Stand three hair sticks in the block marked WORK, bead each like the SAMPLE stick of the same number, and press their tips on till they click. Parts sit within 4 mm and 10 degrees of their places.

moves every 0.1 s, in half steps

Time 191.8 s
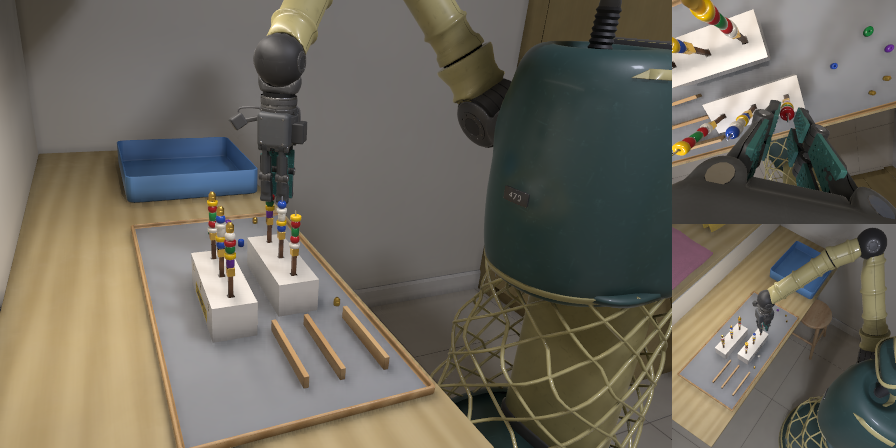C522 R477579485500600500518500598028e514448573

hold
R500500498
hold
hold
hold
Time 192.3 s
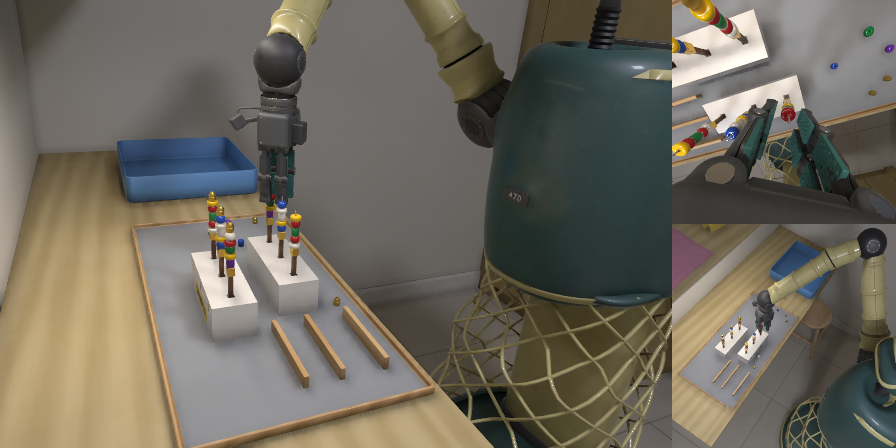C522 R477579485500600500518500598029e514448573

R500492500
R500482500
R502460499
R509444496500496500500
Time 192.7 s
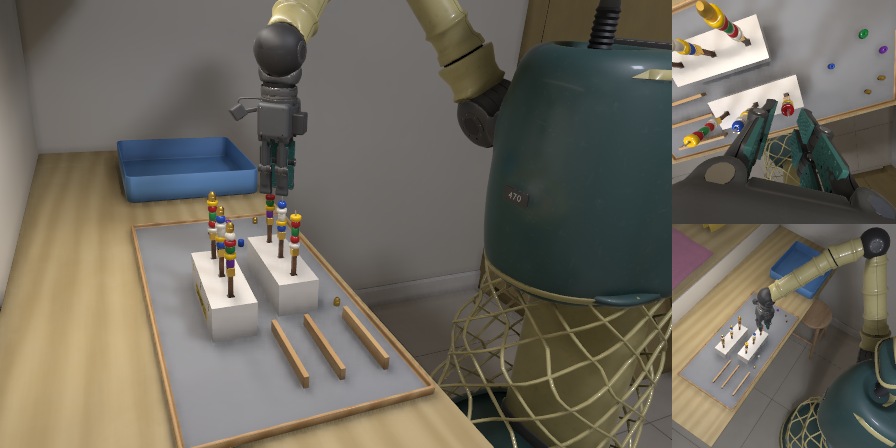C522 R477573485500600500517500598029e516447575

R535446478500474500500e511494521
R561466462500452500500
R567506457500444498500
R561542462500446498500
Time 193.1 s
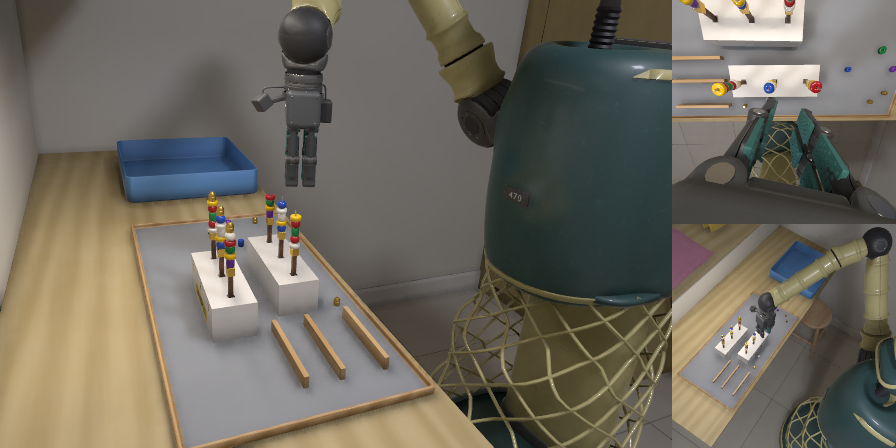C522 R489570478500600500484500599029e517446576

R546572473500456500500e462526463
R534590480500468500500e458530454
R529596483498478500500e461528443
R527594482498486500500e469524434
